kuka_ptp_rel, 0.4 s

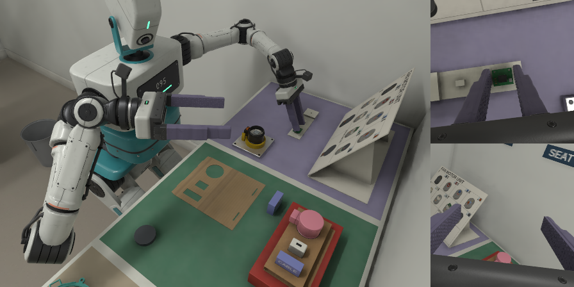R joints 50 55 0 144 -114 72 24, 444 -173 1166, 85 52 -7, 52 -83 19, 128. L joints 92 65 -88 110 -104 73 40, 535 305 841, 43 -5 -90, -12 -99 -1, 35. Torso joints 228. Base. Camera 660 -604 1531, -35 65 -68, 88 48 1

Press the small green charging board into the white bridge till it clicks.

L: PTP_REL {A1 -0.86, A2 0.06, A3 -0.38, A4 0.00, A5 -0.78, A6 -0.95, A7 0.19}
L: GRIP(8.3)
